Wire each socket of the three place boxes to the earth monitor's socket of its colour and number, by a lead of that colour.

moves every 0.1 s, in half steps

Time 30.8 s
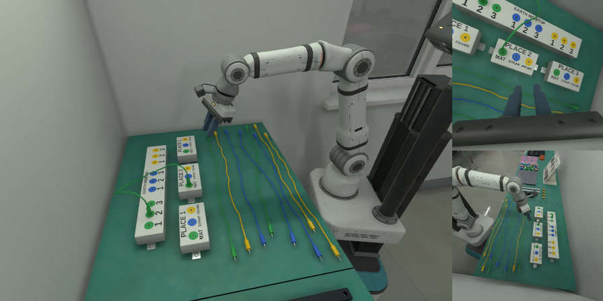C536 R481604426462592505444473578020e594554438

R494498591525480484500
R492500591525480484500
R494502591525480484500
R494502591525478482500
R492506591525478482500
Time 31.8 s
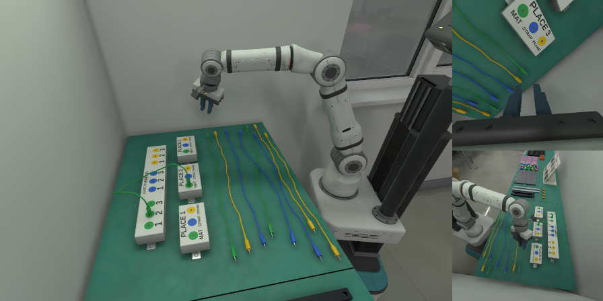C536 R477609475484591538411470534020e579559446

R495546571525480482500
R495560563525480482500
R496572549525478484500
R499576537525478484500
R498582524525478484500
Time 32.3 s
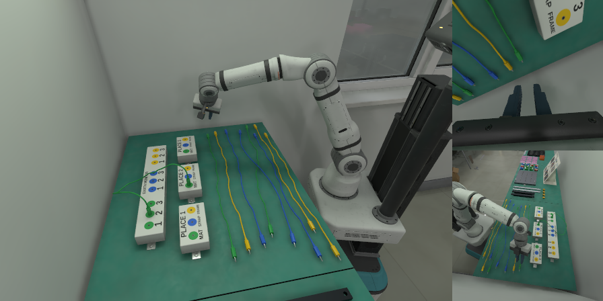C536 R476626491490582556402482509020e573562448

R496586516525478484500
R500578510525478484500
R499562504525478484500
R500546500522482485500
R500528498515486489500
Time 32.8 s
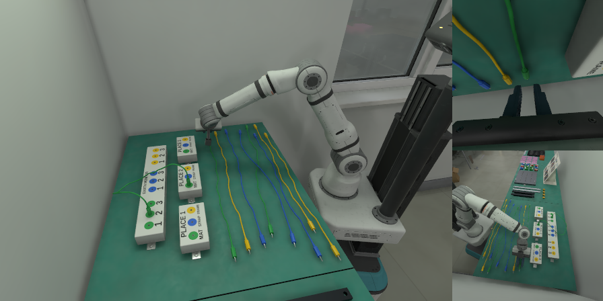C536 R475644494489569571401498487020e566566446

R500516500508492494500
hold
hold
hold
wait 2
R502508500
